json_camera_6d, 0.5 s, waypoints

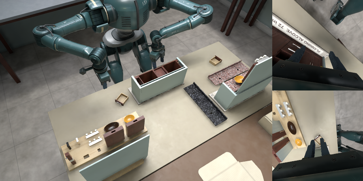R -171 -30 1049, 0 59 81, -48 -71 52, 18. L 148 -173 1302, 16 67 72, 57 -66 49, 80. Base. Camera 1039, 0 -59 -81
{"right": {"position": [-0.171, -0.030, 1.049], "rotation": [-0.876, 0.386, -0.289, -0.482, -0.706, 0.518], "gripper": 0.018}, "left": {"position": [0.148, -0.173, 1.302], "rotation": [-0.807, -0.330, 0.491, 0.568, -0.663, 0.488], "gripper": 0.080}, "base": [0.000, 0.000, 0.000]}

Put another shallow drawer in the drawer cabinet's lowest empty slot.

{"right": {"position": [-0.171, -0.030, 1.050], "rotation": [-0.876, 0.388, -0.286, -0.482, -0.708, 0.515], "gripper": 0.019}, "left": {"position": [0.208, -0.237, 1.349], "rotation": [-0.956, 0.292, 0.041, -0.217, -0.789, 0.575], "gripper": 0.080}, "base": [0.000, 0.000, 0.000]}
